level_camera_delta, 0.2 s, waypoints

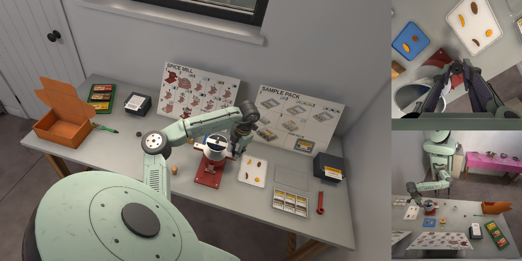R 243 853 649, 0 100 0, 55 0 -83, 27. Base. Camera 1004, 5 74 67, 100 -7 0

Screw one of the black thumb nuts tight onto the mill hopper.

R501499501500500500515
